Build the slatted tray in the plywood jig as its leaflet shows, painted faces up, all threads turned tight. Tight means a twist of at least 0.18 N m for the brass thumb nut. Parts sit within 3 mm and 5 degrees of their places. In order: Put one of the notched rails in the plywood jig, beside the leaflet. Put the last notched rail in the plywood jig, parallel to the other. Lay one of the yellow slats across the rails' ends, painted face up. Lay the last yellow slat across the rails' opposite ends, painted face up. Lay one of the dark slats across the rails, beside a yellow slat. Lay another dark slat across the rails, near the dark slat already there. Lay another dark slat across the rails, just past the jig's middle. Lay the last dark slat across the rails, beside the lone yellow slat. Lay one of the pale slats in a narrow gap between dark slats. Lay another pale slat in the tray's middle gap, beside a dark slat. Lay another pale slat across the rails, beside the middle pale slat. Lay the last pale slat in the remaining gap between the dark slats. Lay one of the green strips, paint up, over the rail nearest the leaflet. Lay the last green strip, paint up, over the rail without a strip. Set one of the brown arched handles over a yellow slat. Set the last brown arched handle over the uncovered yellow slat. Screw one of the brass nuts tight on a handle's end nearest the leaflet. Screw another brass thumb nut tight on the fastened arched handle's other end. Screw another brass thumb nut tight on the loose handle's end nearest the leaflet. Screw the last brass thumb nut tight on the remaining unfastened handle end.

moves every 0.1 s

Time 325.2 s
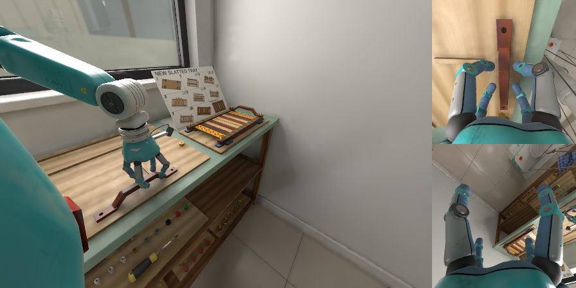C532 R576483283500600500426500567126t500427623i572500623m500572623r428500623e606458224 L457571322500600501600500509046t500530623i529500623m500470623r471500623e391487322 E542532

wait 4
L499499499
hold
hold
hold
Lt500495500i496500500m500505500r504500500
hold
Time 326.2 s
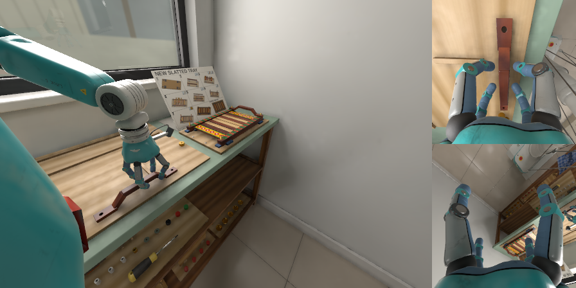C532 R576483283500600500426500567126t500427623i572500623m500572623r428500623e606458224 L457571322500600501600500509044t500529623i529500623m500471623r471500623e391487322 E542532

Lt500495500i496500500r504500500
Lt500495500i496500500m500505500r504500500
Lt500495500i496500500m500505500r504500500
Lt500495500i496500500m500505500r504500500
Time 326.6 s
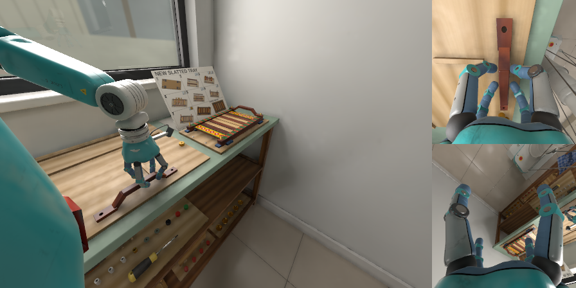C532 R576483283500600500426500567126t500427623i572500623m500572623r428500623e606458224 L457571322500600501600500509033t500523623i524500623m500476623r476500623e391487322 E542532

Lt500495500i496500500m500505500r504500500
Lt500499500i496500500m500502500r504500500
Li498500500m500500499r504500500
Lt500501499i501500500m500500499r505500500
